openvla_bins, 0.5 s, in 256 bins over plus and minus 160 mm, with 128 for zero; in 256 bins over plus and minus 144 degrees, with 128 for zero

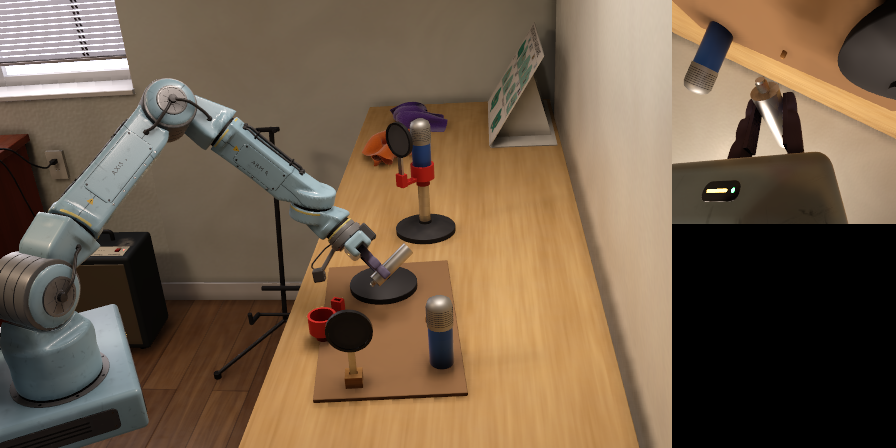R 89 95 1535, 70 71 -10, 0 13 99, 25. Base. Camera 851, -10 -90 -43

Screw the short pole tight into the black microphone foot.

126 113 144 93 109 127 45 128 128 128
